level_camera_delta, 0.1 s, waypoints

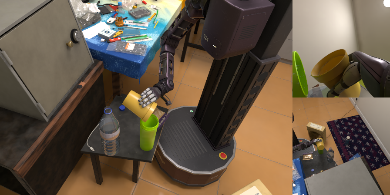R 30 754 646, -77 27 -58, 11 -84 -54, 81, tips 13 -11 103, 18 85 105, 4 80 106, -11 79 102, -23 90 84. Camera 1041, 5 73 68, 100 -6 0

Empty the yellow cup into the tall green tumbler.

R480512508486500467485t499511503i500495501m501490500r500500500
